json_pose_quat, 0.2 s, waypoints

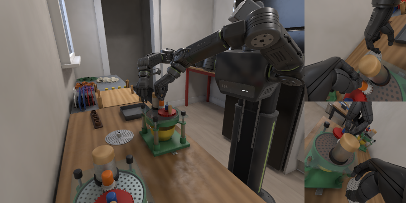R 512 -257 184, 0 -1 -100, 67 74 -1, 30, tips 12 18 104, 20 61 105, 5 61 105, -9 33 55, -18 33 50. L 500 -120 224, 0 -1 -100, -93 37 -1, 0, tips 12 -34 105, 20 -40 105, 5 -40 104, -9 -36 47, -18 -35 43. Base. Camera 917 503 480, -48 -81 -34, -85 52 -5
{"right": {"position": [0.512, -0.257, 0.184], "rotation": [0.000, 0.358, 0.934, -0.003], "gripper": 0.030, "thumb": [0.012, 0.018, 0.104], "index": [0.020, 0.061, 0.105], "middle": [0.005, 0.061, 0.105], "ring": [-0.009, 0.033, 0.055], "little": [-0.018, 0.033, 0.050]}, "left": {"position": [0.500, -0.120, 0.224], "rotation": [0.000, 0.559, -0.829, 0.003], "gripper": 0.000, "thumb": [0.012, -0.034, 0.105], "index": [0.020, -0.040, 0.105], "middle": [0.005, -0.040, 0.104], "ring": [-0.009, -0.036, 0.047], "little": [-0.018, -0.035, 0.043]}, "base": [0.000, 0.000, 0.000]}

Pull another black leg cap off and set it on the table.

{"right": {"position": [0.546, -0.221, 0.218], "rotation": [0.001, 0.363, 0.932, -0.002], "gripper": 0.031, "index": [0.019, 0.060, 0.105], "ring": [-0.009, 0.033, 0.056]}, "left": {"position": [0.502, -0.120, 0.213], "rotation": [0.000, 0.559, -0.829, 0.000], "thumb": [0.014, -0.045, 0.101], "index": [0.019, -0.036, 0.103], "middle": [0.004, -0.037, 0.103], "ring": [-0.008, -0.035, 0.048]}}
